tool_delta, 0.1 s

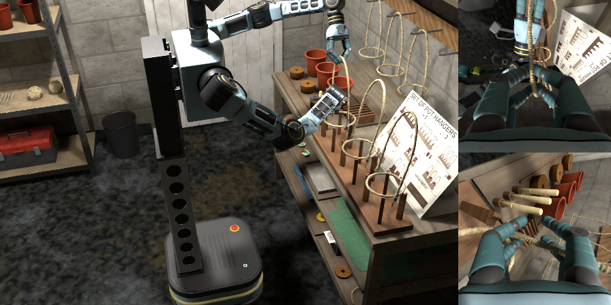R 364 1017 1720, 13 59 80, 9 -81 58, 20, tips 19 -19 131, 19 18 131, -19 18 131, -19 -26 132. L 369 801 1662, 4 83 -55, 100 -1 6, 0, tips 18 1 129, 19 -8 132, -19 -2 129, -19 7 132. Base. Camera 1931, -4 59 81, 100 7 0

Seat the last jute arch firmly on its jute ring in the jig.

R499501499500500500501t500500500i500500500m500500500r500505499 L499500500501501501501t500486492i500529481m500523485r500469479 B500500500
